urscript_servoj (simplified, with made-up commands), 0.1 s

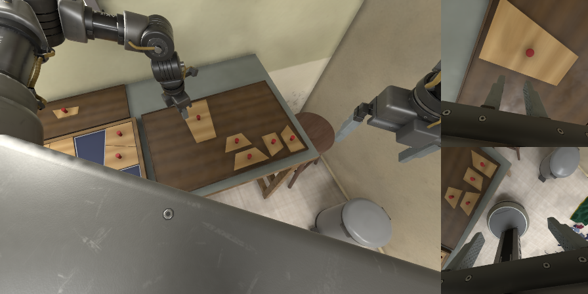R joints 132 32 -115 139 -62 22 -160, 370 -210 327, 0 0 -100, -8 -100 0, 110. L joints 88 39 -113 103 -65 -7 -66, 498 286 77, 3 -3 -100, -63 -78 0, 33. Torso joints 792. Base. Camera 111 19 668, 44 14 -89, 30 -95 0
right: servoj([2.3108, 0.5545, -2.0071, 2.4320, -1.0849, 0.3884, -2.7964])
right: rq_move(0)
left: servoj([1.5444, 0.6832, -1.9718, 1.7939, -1.1297, -0.1259, -1.1581])
left: rq_move(179)
set_torso([0.792])
set_base([0.000, 0.000, 0.0000])

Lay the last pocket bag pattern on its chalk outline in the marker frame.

left: servoj([1.5251, 0.5497, -1.9597, 1.6626, -1.1547, -0.0786, -1.1418])
set_base([0.000, 0.000, -0.0001])
